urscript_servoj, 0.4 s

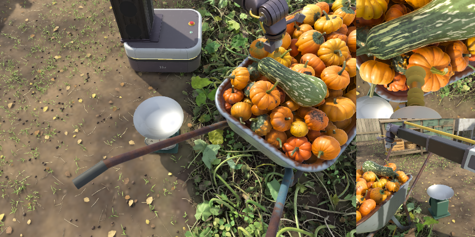R joints 62 99 204 238 19 -90 78, 540 -802 764, 35 3 -93, 62 -76 21, 40. Torso joints 306. Camera 244 -1461 1393, -7 51 -86, 100 6 -4
servoj([1.0893, 1.7213, 0.204, 0.238, 0.3327, -1.5731, 1.3624])
rq_move(0)
set_torso([0.306])

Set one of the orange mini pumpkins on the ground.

servoj([1.0571, 1.7057, 0.219, 0.253, 0.1562, -1.6242, 1.1396])
